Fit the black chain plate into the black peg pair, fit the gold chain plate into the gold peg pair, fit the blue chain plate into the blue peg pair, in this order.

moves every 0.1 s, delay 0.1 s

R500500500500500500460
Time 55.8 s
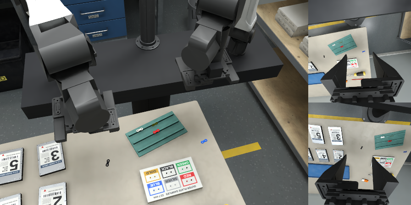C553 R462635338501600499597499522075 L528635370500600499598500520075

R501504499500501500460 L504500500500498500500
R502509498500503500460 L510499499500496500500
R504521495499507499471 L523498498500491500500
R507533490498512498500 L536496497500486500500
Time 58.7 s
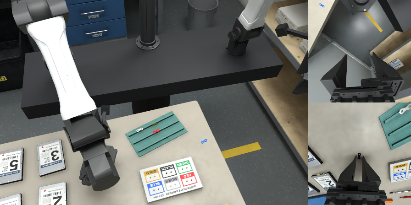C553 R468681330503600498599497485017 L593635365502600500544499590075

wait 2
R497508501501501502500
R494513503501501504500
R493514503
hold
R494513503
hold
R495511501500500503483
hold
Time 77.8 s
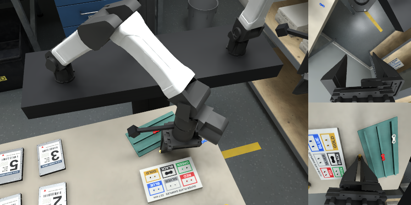C553 R508682341499600500491500600008 L593635365502600500544500590075

R490472481498495496500
R484475469496491495500
R480484458494487493500
R480493452493484492500
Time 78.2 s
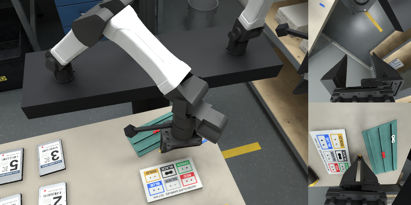C553 R506675336503600499490502600008 L593635365502600500544500590075

R485500454492484492500
R493503461492486492500
R500502472493489493500
hold
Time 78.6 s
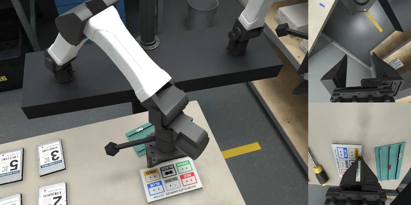C553 R498674324508600494480507598000 L593635365502600500544500590075

hold
hold
R504498497
hold
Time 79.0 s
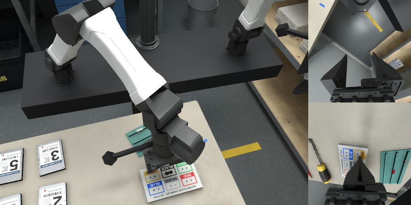C553 R499674321511599491475512596000 L593635365502600500544500590075

R500500500500500500500 L500500500500500500500
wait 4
R499502508504506503513
R498505515508511507500
R496509518509512508500
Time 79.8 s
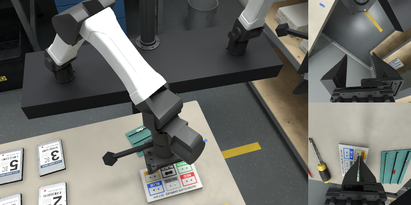C553 R499674320511599491475512596013 L593635365502600500544499590075

R492510520509510508500
R489508517
hold
hold
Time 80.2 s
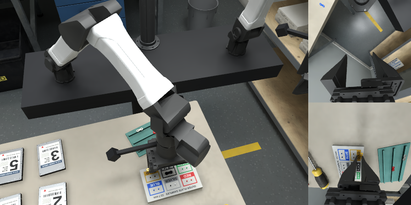C553 R499677324505600497483504598013 L593635365502600500544499590075

hold
hold
R501503501
R503505499500500500500
R504506498
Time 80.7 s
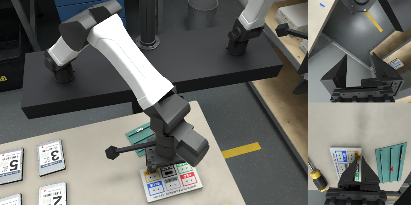C553 R498677325504600498484503599013 L593635365502600500544499590075

R503506499501500501500
hold
hold
hold
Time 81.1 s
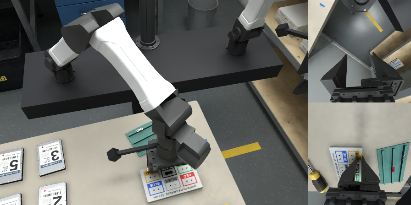C553 R499678325504600498484502599013 L593635365502600500544499590075

hold
R498508506502500501500
R496515509504500502500
R496516509
R496515509
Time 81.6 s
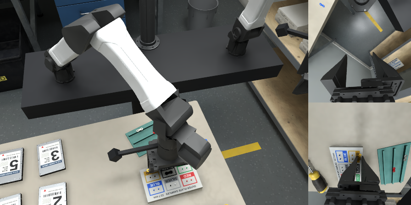C553 R499679325503600498484502599013 L593635365502600500544499590075

R497514509505500501500
hold
R498513509505501500487
hold
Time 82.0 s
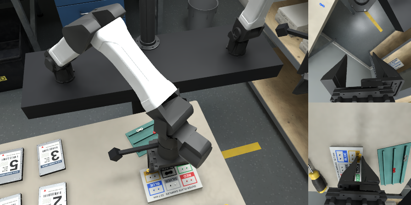C553 R499679325503600498484503599013 L593635365502600500544499590075

hold
R499512507
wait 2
R501503503503500499500
R503494499500500498500
R503489496498498498500
R503485493496496498500
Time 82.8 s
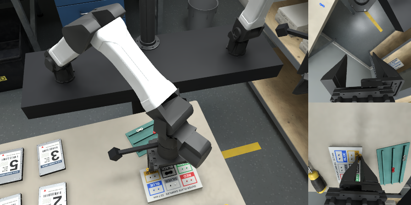C553 R499679325503600498484502599008 L593635365502600500544499590075

R504485489492493498500
R503488485490491498500
R502494485489490498500
R503498485490491498500
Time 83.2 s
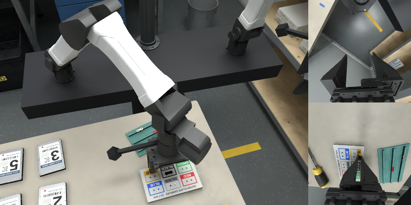C553 R499675323505600493479507598008 L593635365502600500544499590075

hold
R505498489
hold
hold
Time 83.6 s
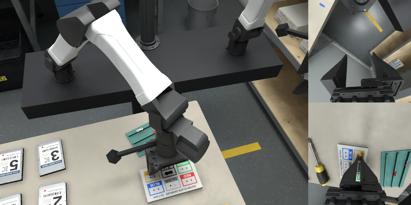C553 R499676321506599488474513596008 L593635365502600500544499590075

hold
hold
R504502497499500500500
R505506497500500500500
hold
